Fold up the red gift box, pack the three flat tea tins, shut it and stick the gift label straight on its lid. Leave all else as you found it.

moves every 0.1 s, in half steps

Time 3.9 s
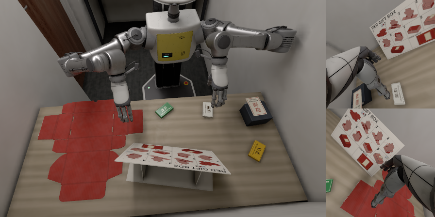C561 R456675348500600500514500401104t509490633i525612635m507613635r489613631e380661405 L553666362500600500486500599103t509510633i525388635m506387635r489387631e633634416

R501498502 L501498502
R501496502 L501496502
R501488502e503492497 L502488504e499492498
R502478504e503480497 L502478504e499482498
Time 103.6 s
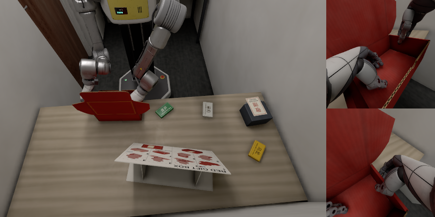C561 R404708369538591483419524447026t515531633i523576635m506571634r489572631e394705463 L442719376457590511546511588049t513482634i525417635m506416635r489415631e503597405

R484488498489480442500t498490501i503512500m501510501r500509500e411506519
R480486498491478435500t498489500i502512500m501511501r500510500e398502524
R480486498493476434500t499497501i500500501m500502501r500502500e394496526
R480494498496470443500t500497500i499499500m500502500r500502500e412492516 Lt499505501r500502500
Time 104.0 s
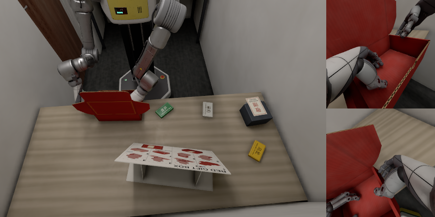C561 R402704368579560489450553432047t514521634i525587636m507581635r489581631e374706467 L442719375457590511546511588049t513482634i525417635m506416635r489415631e503597405

R477504496498466458500t500498500m500502500r500502500e437488504
R483514496498476475500
R492524497i500499500
R500530500t500499500i500498500
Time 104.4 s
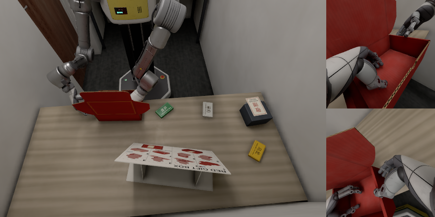C561 R400706368588547500469559426052t513516634i525586635m507583635r489584631e366704469 L442719375457590511546510588049t513482634i525417635m506416635r489415631e503597405

R501530502i500497500
R501530502501500502500
Rt501505500
Rt501509500 Lr500502499
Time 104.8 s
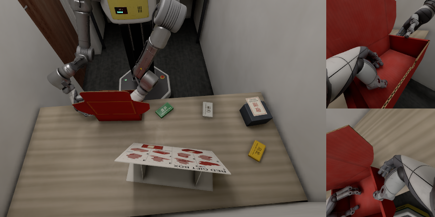C561 R400707368589546500469560426057t512510634i525584635m507583635r489584631e366704468 L442719376457590511546511588048t513481634i525417635m506416635r489416631e503597405

Rt502512500
Rt502514500
Rt502515500 Lr500499500
Rt503516500
Rt503518500
Rt503519500 Lr500499501
R504498509495496509500t501505500i500498500m500497500r500497500 L500502506
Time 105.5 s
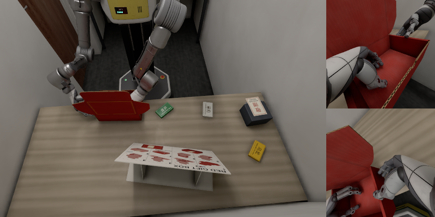C561 R400707368589546501469561427055t512512634i525583635m507583635r489584631e366704468 L442719376457590512546510588048t513480634i525417635m506416635r489416631e503597405

R507452523491492515500t501512499i500496500r500495500 L505456511t499507501
R518420534486486523500t501520497i499490499m500494499r500495500 L513408516
R531414544481478534500t503534491i499479496m500488497 L527378528t500499500
R542434545482472540500t503532490i499479495m500487497r500496500 L537378539t501496499
